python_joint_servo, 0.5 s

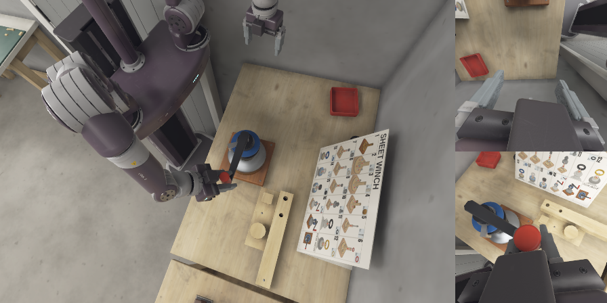R joints 20 20 28 116 -89 -42 22, 440 -170 273, 43 56 -71, 79 -61 0, 31. L joints 11 -1 5 129 0 48 -100, 319 242 385, -1 0 -100, -100 -3 1, 94. Torso joints 889. Base. Camera 619 -305 1033, -28 26 -92, 84 54 -11
right.servo_j([0.356, 0.342, 0.490, 2.033, -1.556, -0.737, 0.392])
right.gripper.move(0.031)
left.servo_j([0.200, -0.023, 0.095, 2.246, -0.003, 0.831, -1.740])
left.gripper.move(0.094)
torso.move(0.889)
base.move(0.000, 0.000, 0.000)

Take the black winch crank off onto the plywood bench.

right.servo_j([0.328, 0.395, 0.334, 1.947, -1.740, -0.736, 0.670])
right.gripper.move(0.000)
left.servo_j([0.178, -0.015, 0.101, 2.245, -0.004, 0.820, -1.757])
base.move(0.000, 0.000, -0.001)
